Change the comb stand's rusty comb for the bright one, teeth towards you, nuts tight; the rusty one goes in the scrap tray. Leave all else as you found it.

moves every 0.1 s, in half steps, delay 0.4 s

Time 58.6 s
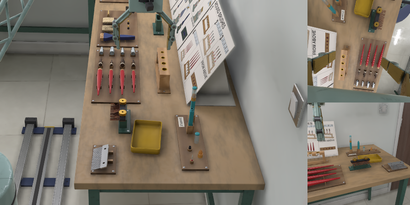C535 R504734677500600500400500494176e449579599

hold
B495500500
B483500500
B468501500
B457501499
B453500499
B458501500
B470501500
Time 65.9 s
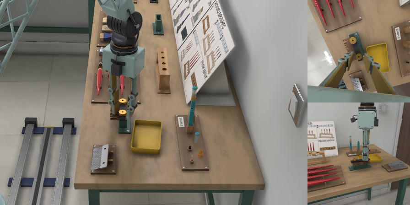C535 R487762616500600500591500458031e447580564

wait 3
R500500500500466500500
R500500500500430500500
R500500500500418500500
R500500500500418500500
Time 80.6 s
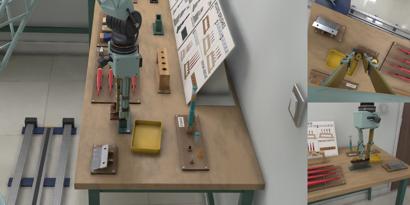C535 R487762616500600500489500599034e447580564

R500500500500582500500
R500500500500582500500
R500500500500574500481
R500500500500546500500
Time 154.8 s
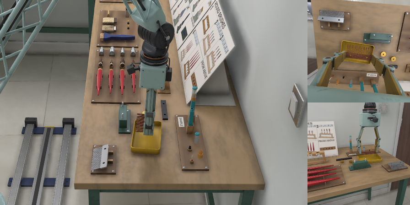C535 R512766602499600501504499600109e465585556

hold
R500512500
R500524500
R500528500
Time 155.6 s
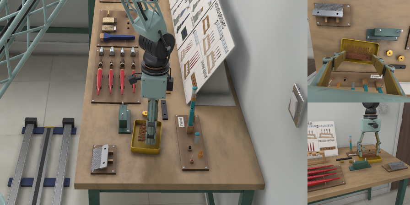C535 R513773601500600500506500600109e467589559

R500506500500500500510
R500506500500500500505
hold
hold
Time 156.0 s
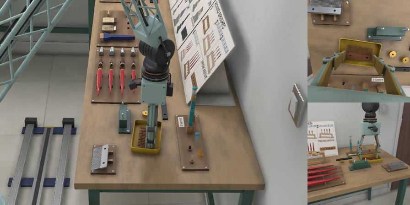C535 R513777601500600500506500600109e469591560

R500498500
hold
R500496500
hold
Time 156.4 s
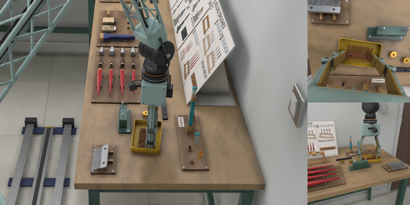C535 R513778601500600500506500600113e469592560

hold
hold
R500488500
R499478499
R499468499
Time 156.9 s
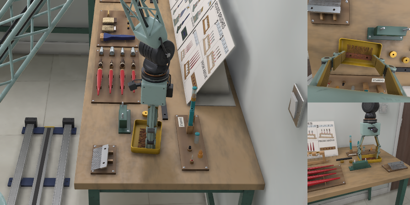C535 R513777601500600500506500600113e469591560

R500464500500500500510
R494450497500498500500
R485438489
R464436473499498501500
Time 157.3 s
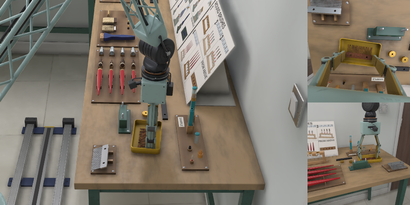C535 R513774601500600500506500600114e467588558

R445446455499496501500
R430466444
R422484438499496501500
R421498437
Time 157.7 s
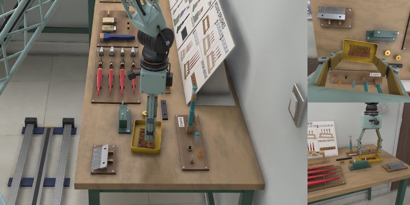C535 R511763599501600501505499600124e460580552

R419502435497498503500
R419510435497496503500
R425520439
R437540449498498504500
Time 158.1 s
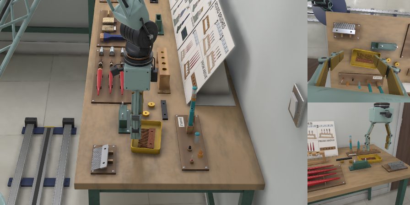C535 R496757587501600501502499600124e449570544

R452558462498496504500
R473558479
R489542491497498503500
R497522497
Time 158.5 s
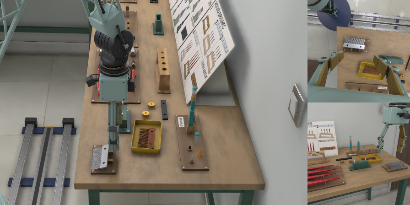C535 R479759574502600501501499600124e445567541

hold
hold
hold
R503506500
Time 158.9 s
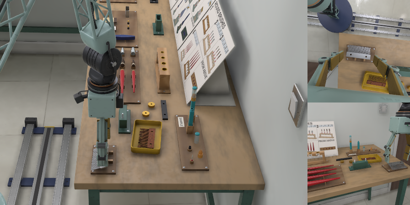C535 R474770570500600500499500600124e451572547

R506510500500502500500
R506514500
R503514500
R500512500
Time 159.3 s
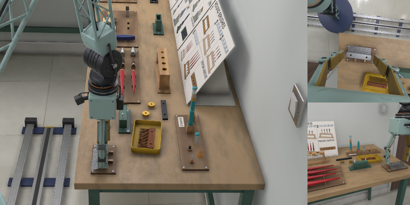C535 R474770570500600500499500600124e451572547

R500508500
hold
R500502500
hold
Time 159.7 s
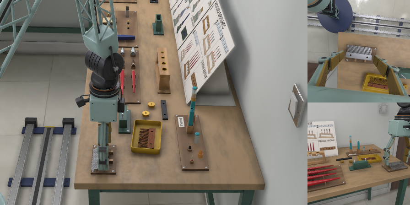C535 R475773570500600500499500600124e454575549

R500500500500500500474
hold
hold
hold
hold
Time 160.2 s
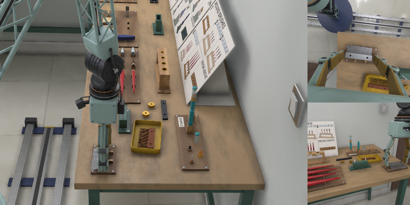C535 R475774570500600500499500600124e454575550

hold
hold
hold
R500490500
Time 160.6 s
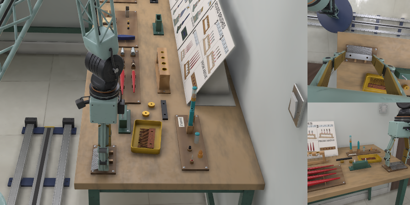C535 R475774570500600500499500600109e454575550

R500476500
R500456506
R505442517
R510440540499498501500
R514448566
R517468584
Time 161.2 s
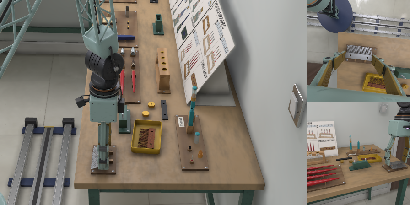C535 R475771570500600500499500600109e450571546

R518486591
R521498594503498500500
R521500594
R521502594504498499500
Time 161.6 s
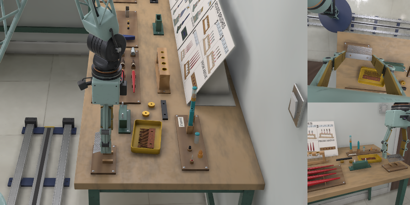C535 R477759580500600499499501600109e443568546

R521502594
R521502594504498499500
R520502590
R516512574504498499500
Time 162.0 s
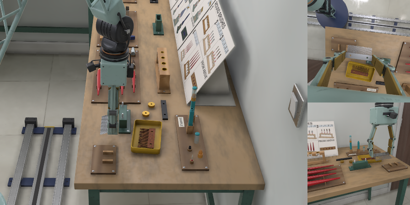C535 R482758600499600498498502600109e443573556

R512520554
R506516530
R502508509
R501504499
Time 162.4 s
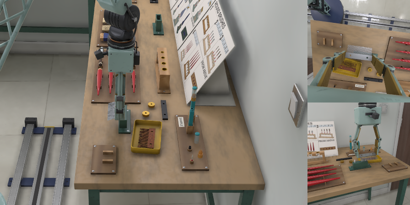C535 R486758620500600498497502600109e445580566

R500506497
hold
R500502500
hold
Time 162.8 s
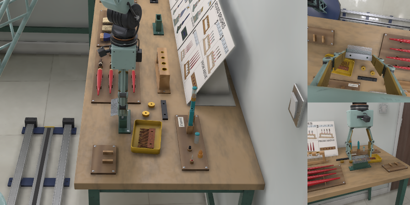C535 R487761625500600499496501600109e446582568

hold
hold
R499502499
R499504499
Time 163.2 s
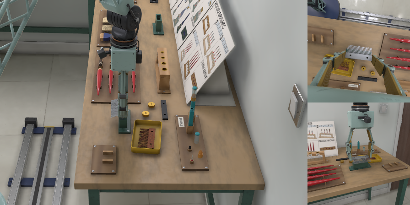C535 R487762625500600500496500600109e446582568

R500508500
R501508499
R501510499
R500510500
R500510500
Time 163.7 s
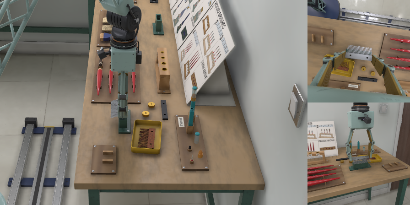C535 R487763625500600500496500600109e446583569

R500510500
R500514500
R500500500500500500500
hold
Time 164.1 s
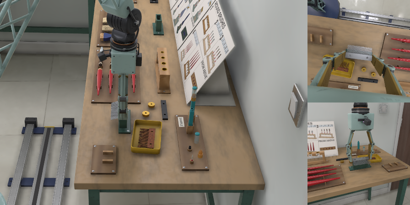C535 R487765625500600499496501600109e447584570

hold
hold
hold
hold
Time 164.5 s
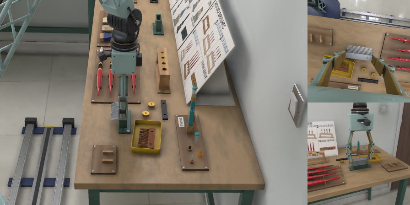C535 R487765625500600499496501600109e447584570

R500500500503498500500
R500502500
R500504500
hold
hold
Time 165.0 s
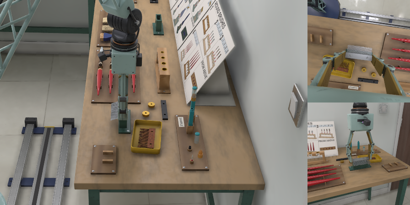C535 R487765625500600499496501600109e447584570

hold
hold
R500506500
hold
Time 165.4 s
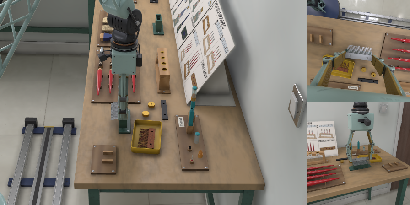C535 R487765625500600500496500600109e447584570

R499506499
hold
R497504500
R497504503
R499506501
R501506501
R500506503
R500504503
R504504502
R503504500
R503506500
hold
R503506497
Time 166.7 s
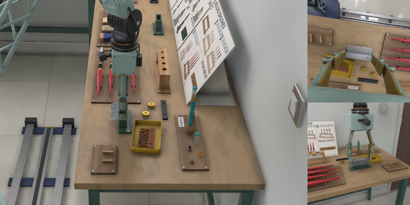C535 R487765625500600499496501600109e447584570

R502504496
hold
R499506496
hold
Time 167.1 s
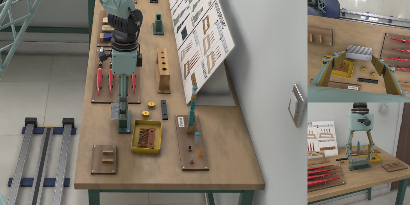C535 R487765625499600499496501600109e447584570

R497506494
R496506496
hold
R494506497
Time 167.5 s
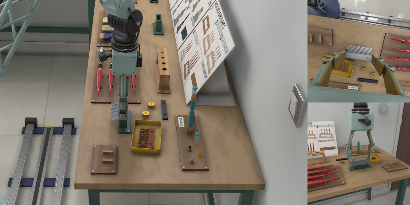C535 R487765625499600500496500600109e447584570

R493506498
hold
R494504500
R496506501500502500500
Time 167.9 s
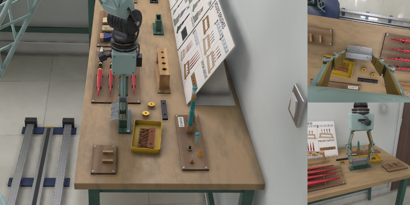C535 R487765625500600500496500600109e447584570

R499506501500504500500
R501506501500508500500
R503504503
R499504501503504500500
R499506501503496500500
